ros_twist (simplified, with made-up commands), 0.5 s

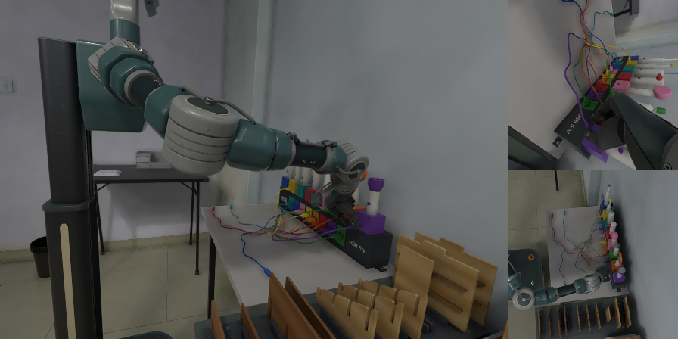R 626 -337 116, 62 -17 -77, -1 98 -22, 0, tips 16 35 124, 16 57 126, 6 44 66, -10 42 59, -22 41 53. Base. Camera 153 -820 355, 35 92 -17, 94 -34 6

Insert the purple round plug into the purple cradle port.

twist: {linear: {x: 0.019, y: 0.001, z: 0.001}, angular: {x: 0.01, y: -0.01, z: 0.00}}
gripper: {position: 0.000}
thumb: {thumb_x: 0.000, thumb_y: 0.000, thumb_z: 0.000}
index: {index_x: 0.001, index_y: 0.000, index_z: -0.002}
middle: {middle_x: 0.000, middle_y: 0.000, middle_z: -0.004}
ring: {ring_x: 0.000, ring_y: 0.002, ring_z: -0.002}
little: {little_x: -0.002, little_y: 0.003, little_z: -0.003}
cmd_vel: {linear: {x: 0.000, y: 0.000}, angular: {z: 0.000}}
